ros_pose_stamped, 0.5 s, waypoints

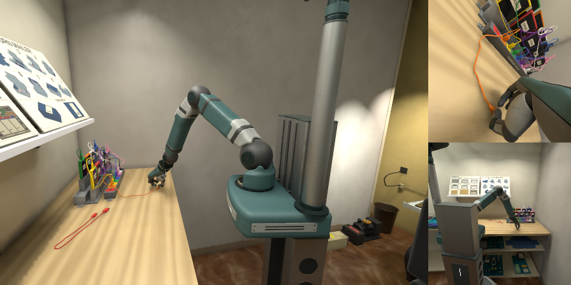R 491 -421 10, -12 -30 -95, 94 -35 -1, 2, tips 18 34 106, 19 58 108, 6 43 73. Base. Camera 251 696 501, -6 -98 -20, -100 6 3
pose: {position: {x: 0.4913, y: -0.4212, z: 0.0096}, orientation: {x: 0.810, y: 0.563, z: -0.137, w: 0.091}}
gripper: {position: 0.0016}
thumb: {thumb_x: 0.0179, thumb_y: 0.0341, thumb_z: 0.1060}
index: {index_x: 0.0186, index_y: 0.0578, index_z: 0.1076}
middle: {middle_x: 0.0062, middle_y: 0.0435, middle_z: 0.0734}
base: {forward: 0.0000, left: 0.0000, turn_left: 0.000}

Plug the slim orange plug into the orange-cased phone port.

pose: {position: {x: 0.4913, y: -0.4212, z: 0.0052}, orientation: {x: 0.811, y: 0.562, z: -0.137, w: 0.091}}
gripper: {position: 0.0000}
thumb: {thumb_x: 0.0179, thumb_y: 0.0377, thumb_z: 0.1040}
index: {index_x: 0.0196, index_y: 0.0538, index_z: 0.1057}
middle: {middle_x: 0.0059, middle_y: 0.0434, middle_z: 0.0683}
